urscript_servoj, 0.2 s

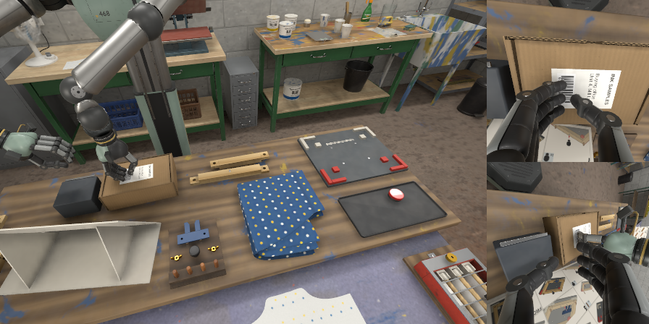R joints 61 51 -68 74 -71 26 18, 566 -233 187, -2 70 -71, -2 71 70, 28, tips 0 -24 145, 23 22 147, 0 22 146, -23 23 147. L joints 83 -16 -121 43 -66 14 64, 583 -73 103, 1 4 -100, -1 100 4, 6, tips 0 13 145, 23 -11 147, 0 -11 146, -23 -11 147. Torso joints 920. Base. Camera 1235 211 717, -69 15 -71, 23 97 -1
servoj([1.0592, 0.8919, -1.1787, 1.2923, -1.2358, 0.4471, 0.3112]) # right
rq_move(198) # right
set_thumb([0.000, -0.024, 0.145]) # right
set_index([0.023, 0.022, 0.147]) # right
set_middle([0.000, 0.022, 0.146]) # right
set_ring([-0.023, 0.023, 0.147]) # right
servoj([1.4491, -0.2830, -2.1049, 0.7436, -1.1576, 0.2498, 1.1195]) # left
rq_move(242) # left
set_thumb([0.000, 0.013, 0.145]) # left
set_index([0.023, -0.011, 0.147]) # left
set_middle([0.000, -0.011, 0.146]) # left
set_ring([-0.023, -0.011, 0.147]) # left
set_torso([0.920])
set_base([0.000, 0.000, 0.0000])

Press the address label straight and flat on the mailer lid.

servoj([1.0611, 0.8864, -1.1804, 1.2876, -1.2362, 0.4450, 0.3120]) # right
set_index([0.023, 0.023, 0.147]) # right
set_ring([-0.023, 0.022, 0.147]) # right
servoj([1.4232, -0.3009, -2.1258, 0.6948, -1.1417, 0.2601, 1.1022]) # left
set_ring([-0.023, -0.011, 0.146]) # left
set_base([0.000, 0.000, -0.0001])
